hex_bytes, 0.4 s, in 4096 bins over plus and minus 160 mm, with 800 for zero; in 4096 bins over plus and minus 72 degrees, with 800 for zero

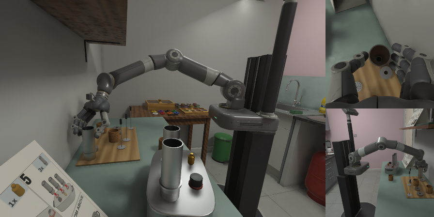R -326 283 643, -13 79 -60, -98 0 21, 62, tips 0 -44 176, 30 41 178, 0 42 178, -30 41 178. Base. Camera 419, 1 24 97, 100 -4 0

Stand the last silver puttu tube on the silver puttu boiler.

7FD808804800800800A9D80086880580079D7FE8007947FE80078F7FF800800800
